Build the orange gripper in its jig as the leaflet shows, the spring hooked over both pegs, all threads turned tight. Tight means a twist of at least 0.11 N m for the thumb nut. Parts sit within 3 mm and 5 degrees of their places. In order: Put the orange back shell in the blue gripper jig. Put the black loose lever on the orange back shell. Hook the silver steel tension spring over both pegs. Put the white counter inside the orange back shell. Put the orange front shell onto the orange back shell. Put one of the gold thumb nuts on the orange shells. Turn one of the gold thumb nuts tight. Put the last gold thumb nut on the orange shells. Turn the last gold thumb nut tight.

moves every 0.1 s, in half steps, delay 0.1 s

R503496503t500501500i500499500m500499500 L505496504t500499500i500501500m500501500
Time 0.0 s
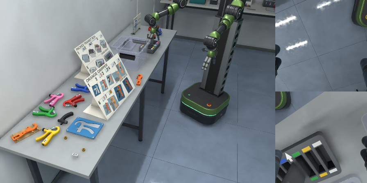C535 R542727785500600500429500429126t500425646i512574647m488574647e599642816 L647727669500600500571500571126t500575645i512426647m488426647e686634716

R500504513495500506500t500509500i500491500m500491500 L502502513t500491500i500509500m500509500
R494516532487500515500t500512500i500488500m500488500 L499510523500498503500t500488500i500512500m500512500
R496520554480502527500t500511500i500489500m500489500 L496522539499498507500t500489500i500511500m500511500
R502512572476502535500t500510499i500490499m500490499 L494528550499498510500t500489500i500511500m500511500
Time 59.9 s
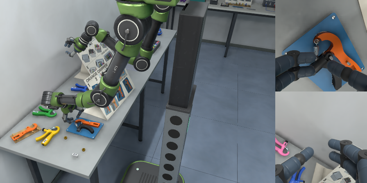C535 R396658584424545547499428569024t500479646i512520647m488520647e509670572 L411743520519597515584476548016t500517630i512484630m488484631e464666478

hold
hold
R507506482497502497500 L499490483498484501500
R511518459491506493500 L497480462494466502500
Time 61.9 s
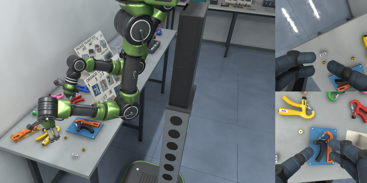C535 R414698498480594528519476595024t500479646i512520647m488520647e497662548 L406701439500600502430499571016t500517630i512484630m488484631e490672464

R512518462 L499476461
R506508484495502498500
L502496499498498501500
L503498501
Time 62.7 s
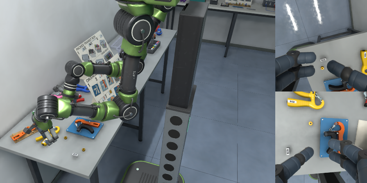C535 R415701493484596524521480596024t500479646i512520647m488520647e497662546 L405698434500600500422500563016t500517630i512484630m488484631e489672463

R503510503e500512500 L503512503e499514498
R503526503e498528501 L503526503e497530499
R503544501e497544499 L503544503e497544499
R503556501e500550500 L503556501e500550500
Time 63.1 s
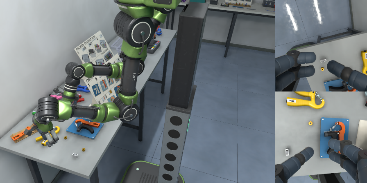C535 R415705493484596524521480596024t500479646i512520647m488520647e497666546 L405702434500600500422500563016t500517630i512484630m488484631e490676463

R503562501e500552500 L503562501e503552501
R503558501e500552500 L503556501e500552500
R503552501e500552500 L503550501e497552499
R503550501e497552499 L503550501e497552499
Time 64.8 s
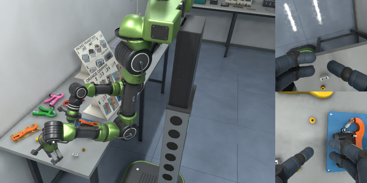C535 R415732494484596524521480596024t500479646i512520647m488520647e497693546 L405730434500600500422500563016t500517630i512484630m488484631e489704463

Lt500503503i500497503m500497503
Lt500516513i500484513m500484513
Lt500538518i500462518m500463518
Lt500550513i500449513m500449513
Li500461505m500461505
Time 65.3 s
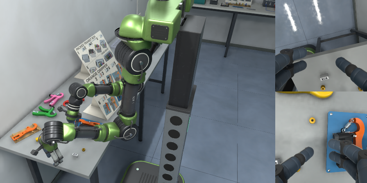C535 R415732494484596524521480596024t500479646i512520647m488520647e497693546 L405730434500600500422500563081t500550647i512452648m488452649e489704463

hold
Lt500511498i500489498m500489498
Lm500494498
Lt500503499i500497499m500497499
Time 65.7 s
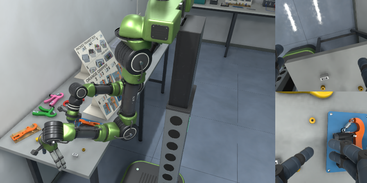C535 R415732494484596524521480596024t500479646i512520647m488520647e497693546 L405730434500600500422500563126t500574646i512427647m488428647e490704463

R504504490497502499500 Lt500491499i500510499m500509499
R508510473492502497500 Lt500488500i500511500m500511500
R512522443485506491500 Lt500489499i500511499m500510499
R520532413479508487500 Lt500496499i500504499m500503499
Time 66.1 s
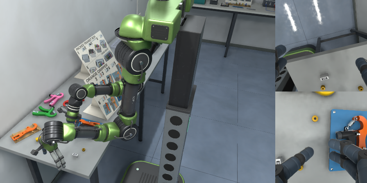C535 R416734489486597521522483596024t500479646i512520647m488520647e496693545 L405730434500600500422500563109t500564646i512438647m488438647e490704463

R524544392474510485500 Lt500496500i500504500m500504500
R526552387471510484500 Lt500496501
R523550401472510486500 Lt500491501i500506501m500507501
R518542425477508488500 Lt500497500i500503500m500502500
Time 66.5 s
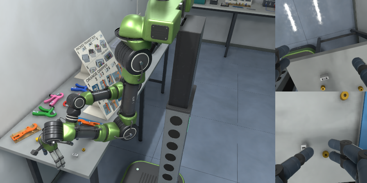C535 R420743470497600506527495596024t500479646i512520647m488520647e493689539 L405730434500600500422500563100t500559646i512442647m488442647e490704463

R512528456486506493500 Lt500494501i500505501m500505501
R507514480 Lt500504499i500498499m500498499
Li500497500
R502500499498500501500 Lm500497499
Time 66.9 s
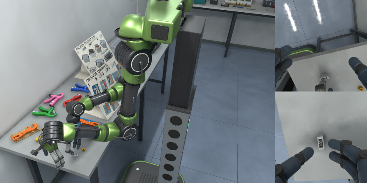C535 R421747464500600501529499596024t500479646i512520647m488520647e492687537 L405730434500600500422500563098t500558646i512443647m488443647e490704463

R503498501 Li500498500
Rt500501500i500498500m500498500
R503508503t500503499i500497499m500497499
R503522503t500507498i500495498m500495498
R505534502498500501500t500501500i500499500m500499500
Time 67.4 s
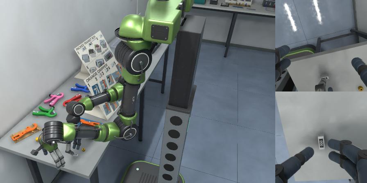C535 R421747464500600500529500596020t500481645i512518647m488518647e492687537 L405730434500600500422500563101t500560645i512441647m488442646e490704463

R504538500
R503534501
R503526501
R501514502
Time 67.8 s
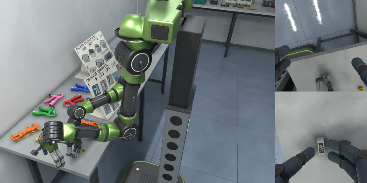C535 R421754464500600500529501596019t500481645i512518647m488518647e492687537 L405730434500600500422500563101t500560645i512441647m488442646e490704463

hold
hold
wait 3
R505498502
hold
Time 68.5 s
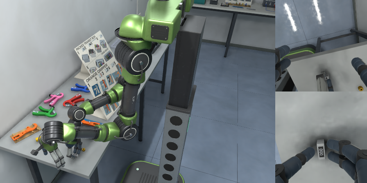C535 R421755464500600499529501596020t500481645i512518647m488518647e492687537 L405730434500600500422500563101t500560645i512441647m488442646e490704463

hold
hold
Rt500505500i500495500m500495500 Lt500494500i500504500m500506500
Lt500487500i500511500m500513500
Rt500505500i500495500m500495500 Lt500487500i500511500
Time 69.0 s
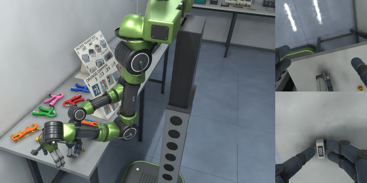C535 R422755464500600499529501596014t500484646i512515647m488515647e492688537 L405730434500600500422500563092t500555645i512445647m488447646e490704463

Rt500505500i500494500m500494500 Lt500487500i500512500m500513500
Rt500505500i500494500m500494500 Lt500487500i500512500m500512500
Rt500501499i500499499m500499499 Lt500495500i500512500m500505500
Rt500506497i500496498m500496498 Lt500495500i500505500m500505500
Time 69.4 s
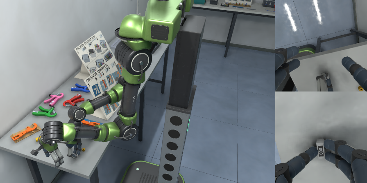C535 R422755464500600499529501596009t500486646i512512648m488512648e492688537 L405730434500600500422500563063t500540645i512459647m488460646e490704463

Rt500511495i500492496m500492496 Lt500497500i500505500m500504500
Rt500513494i500490496m500490496 Lt500495500i500501500
Lt500498500i500502500
R501494502i500489496m500489496 Lt500495500i500504500m500504500
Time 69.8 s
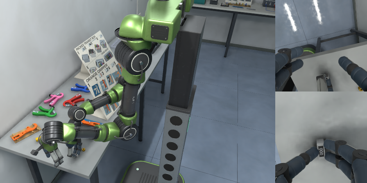C535 R422755464500600499529501596007t500488645i512512647m488512647e492688537 L405730434500600500422500563056t500537645i512463647m488464646e490704463

R501478502 Lt500501500i500501500m500501500
R504458509 Lt500501500
R512436534502500499500 Lt500502500m500499500
R521422565
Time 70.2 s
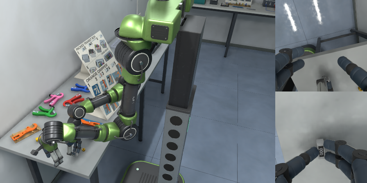C535 R422749465500600500529501596007t500488645i512512647m488512647e493689539 L405730434500600500422500563055t500537645i512464647m488465646e490704463

R530420596501500497500
R538428619 L503498503
R544448633501502497500
R549470640
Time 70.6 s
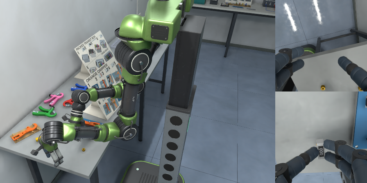C535 R427737484500600499529501596007t500488645i512512647m488512647e502697551 L405730434500600500422500563055t500537645i512464647m488465646e490704463

R551494641502504499500
R553516638
R550536633502504499500
R545550620502504499500
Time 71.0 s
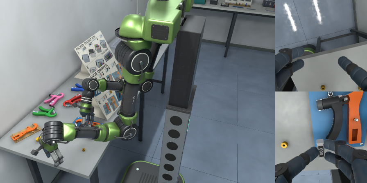C535 R436738508500600500531500595007t500488645i512512647m488512647e516703564 L405730434500600500422500563055t500537645i512464647m488465646e490704463

R536550594500504500500
R523542564
R512524534
hold
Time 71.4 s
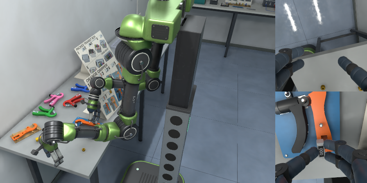C535 R440746522500600499533501594007t500488645i512512647m488512647e525704569 L405730434500600500422500563055t500537645i512464647m488465646e489704463

hold
hold
hold
hold
hold
